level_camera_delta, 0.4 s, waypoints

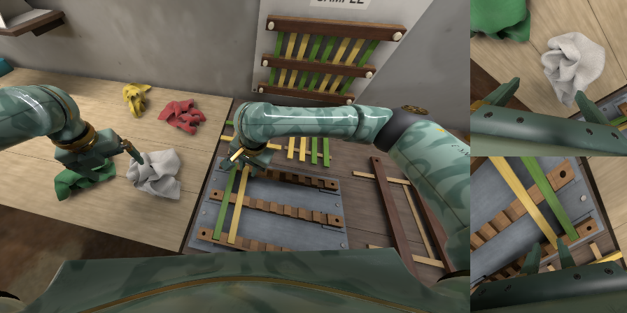R 42 442 235, 0 100 0, -84 0 54, 32. L -333 392 214, 0 100 0, 91 0 42, 110. Base. Camera 520, 0 84 54, 100 0 0

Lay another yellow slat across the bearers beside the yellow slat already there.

R531498573500570501502 L500500500
